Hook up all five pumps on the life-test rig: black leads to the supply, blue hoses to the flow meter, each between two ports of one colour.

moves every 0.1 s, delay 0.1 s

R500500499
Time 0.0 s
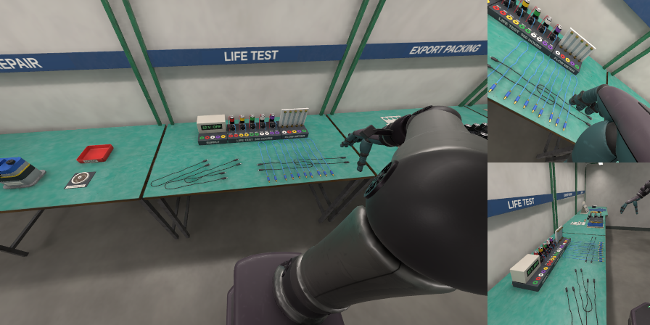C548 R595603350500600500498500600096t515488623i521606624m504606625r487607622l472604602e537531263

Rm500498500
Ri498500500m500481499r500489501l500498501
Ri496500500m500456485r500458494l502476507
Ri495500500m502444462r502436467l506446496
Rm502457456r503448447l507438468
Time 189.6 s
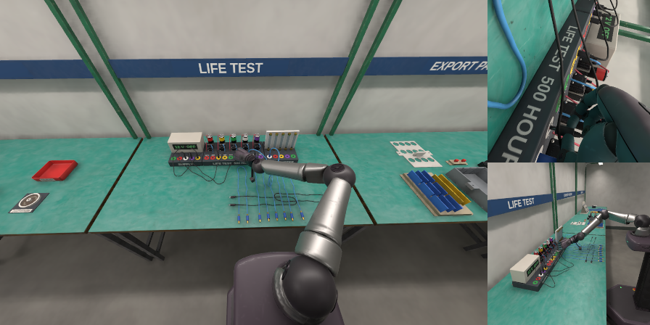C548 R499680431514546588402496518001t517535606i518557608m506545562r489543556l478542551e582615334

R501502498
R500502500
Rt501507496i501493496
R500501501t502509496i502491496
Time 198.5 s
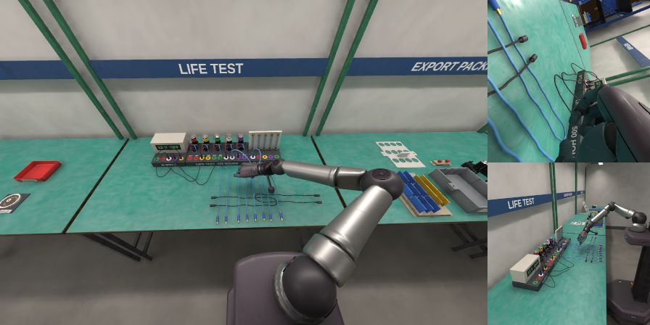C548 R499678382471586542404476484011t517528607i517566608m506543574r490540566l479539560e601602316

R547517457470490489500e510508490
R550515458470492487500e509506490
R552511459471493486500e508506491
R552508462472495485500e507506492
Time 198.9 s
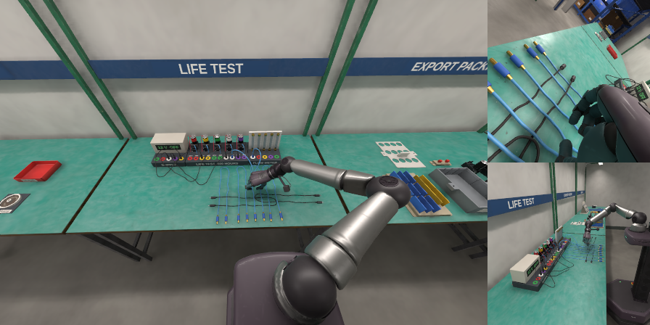C548 R514685366478597505404480480011t517528607i517566608m506543574r490540566l479539560e605605312

R550504465475496485500e507506492
R546502469477497485500e506506493
R541499473480497486500e505505494
R535498478484498488500e503503496
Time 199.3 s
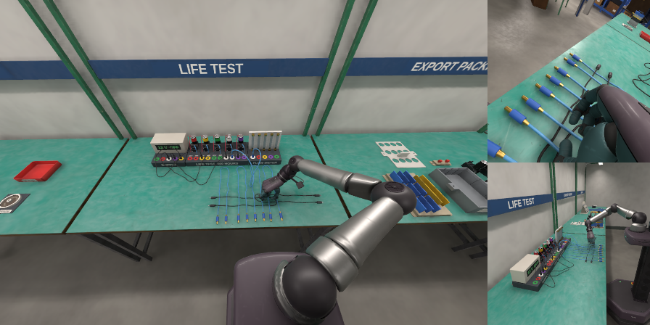C548 R533687352495596474402490480011t517528607i517566608m506543574r490540566l479539560e607607308

R528497483487498490500e503502496
R520497488491499493500e501503499
R512498492494499495500e501502499
hold
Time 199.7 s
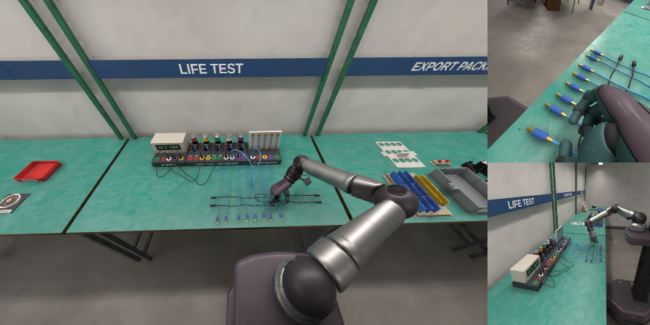C548 R544686345507590458402498479011t517528607i517566608m506543574r490540566l479539560e609608306

hold
hold
hold
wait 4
R499507488500505500500
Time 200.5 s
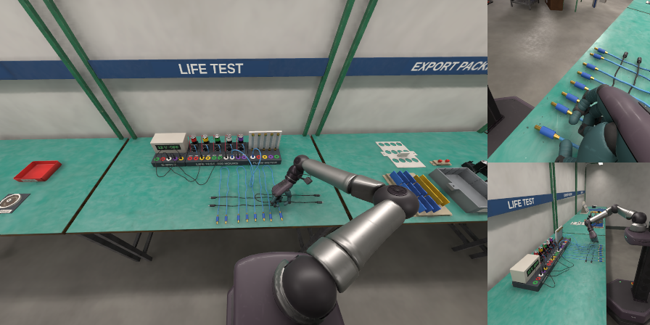C548 R545686344510589456402500479011t517528607i517566608m506543574r490540566l479539560e609608307

R500515478500509500500
R500524477500509500500
R500529484
R499528492
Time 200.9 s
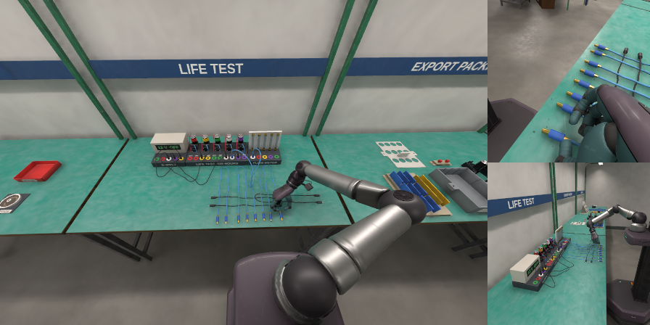C548 R545691339506589455401500486011t517528607i517566608m506543574r490540566l479539560e612609302

R500522497
R500512498
R500505499501500500500
Rt500505500i501495500
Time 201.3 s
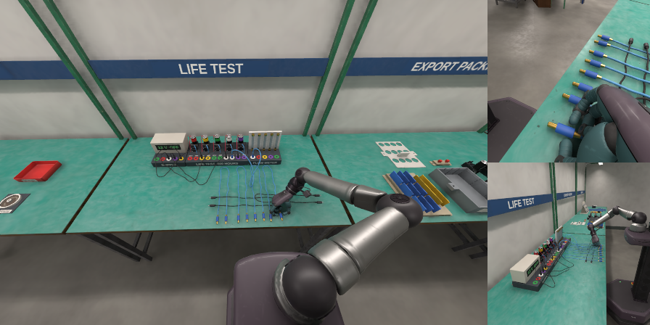C548 R545698337505589454401500488011t518528606i518566608m506543574r490540566l479539560e612613302

hold
hold
Ri500495500
hold
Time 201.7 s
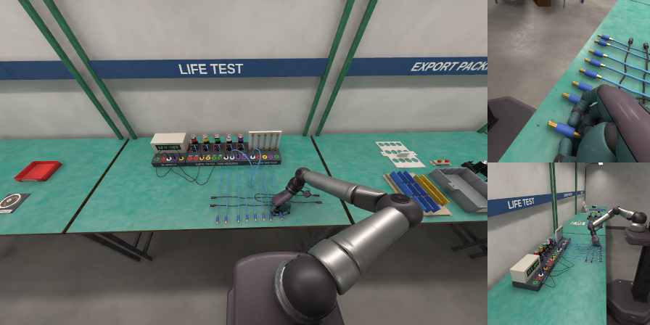C548 R545698337505589455401500488009t518529606i518562607m506543574r490540566l479539560e612613302

Rt499500500i500496500
Rt499498500i500496500
hold
Ri500496501
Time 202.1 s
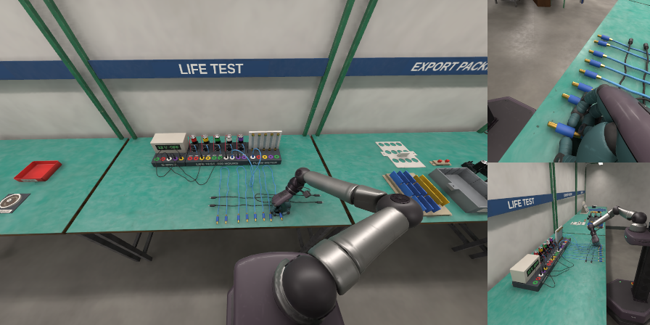C548 R545698337505589455401500488007t519530606i518560607m506543574r490540566l479539560e612613302

Ri500500501
Rt500508498i501494497m500500499r500500499l500500499
Rt501516493i503487492m500500497r500500497l500500497
Rt501522490i504482489l501500497
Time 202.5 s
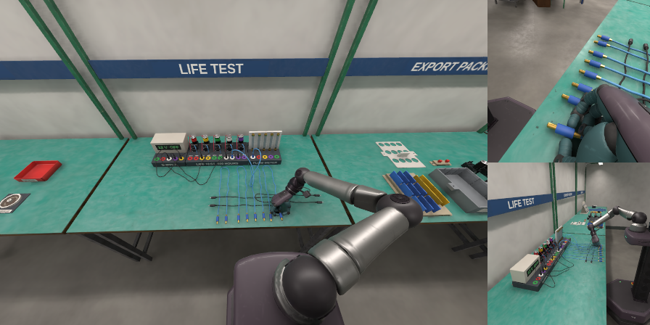C548 R545698337505589455401500488007t519529606i519559607m506543574r490540566l479539560e612613302

Rt501520491i503484491m500500497r500500497
Rm500500497r500500497l501501497
Rm500500497
Rt501520489i504483489m500500497r500500497
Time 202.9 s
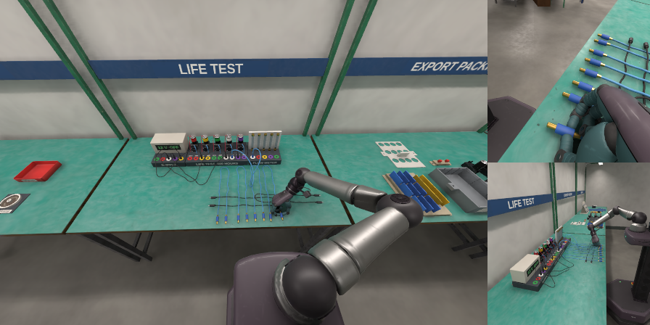C548 R545699337505589455401500488001t519534605i519556606m507543570r490540562l479539556e612613302

Rm500500497r500500497l500500498
hold
Rm500500497r500501497l500500498
R499500498
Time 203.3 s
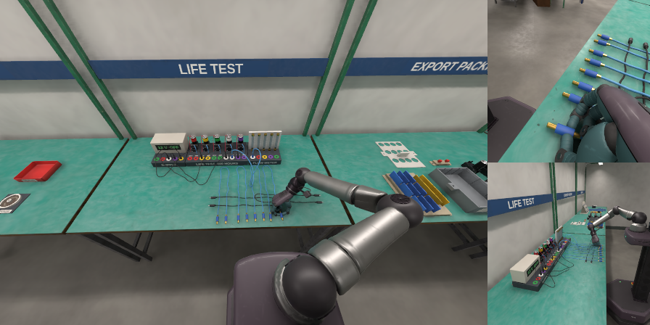C548 R545698337505589455401500488000t519534606i519556607m507543566r490540559l479540553e612613302

R499494498
R499483498i504482488m500501498r500501499l500501499e501493497
R499471499t501517490i504483489e502487494
R500461499t501513493i503487492m500501498r500501499l500501499
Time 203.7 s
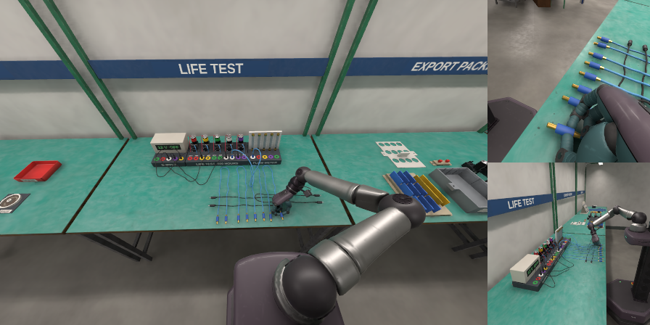C548 R545695337505589455401500488000t519535606i519556607m507544564r490541557l479540552e612612301

R500453499t500508496i502491495m500501498r499501498l500501499
R500458499t500507496m500501499
R499473499r499501499
Rt500509495m500500501r500502500
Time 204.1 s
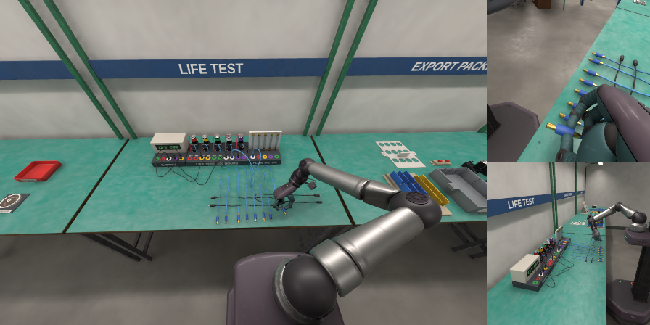C548 R545681337506589455401500488001t518534606i519556607m507545562r490542555l478542551e613604298

Rt500508496
Rr500501500
R500500499
Rt501508496
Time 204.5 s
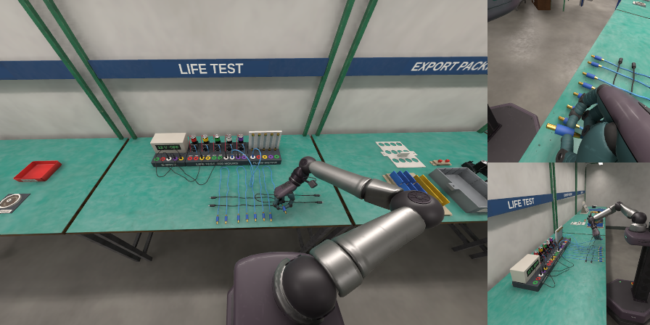C548 R545679337505589455401500488001t518534606i519556607m507545562r490543556l478542551e612602298

hold
R500500499
hold
R500500499
hold
R500500499
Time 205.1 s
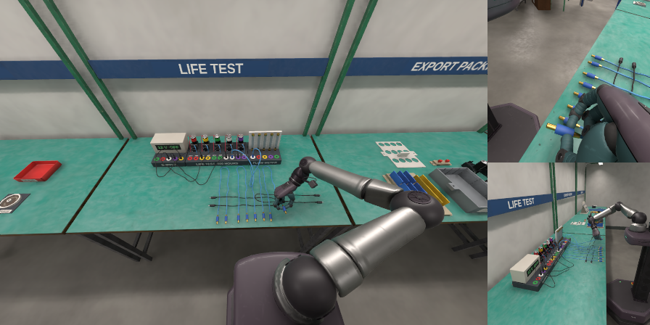C548 R545680337506589455401500488001t518534606i519556607m507545562r490543556l478542551e613602298

hold
R500498500501501500500
R498492506507503501500
R496484512514505502500
R494481517518509502500
R494482519518512502500e508492476
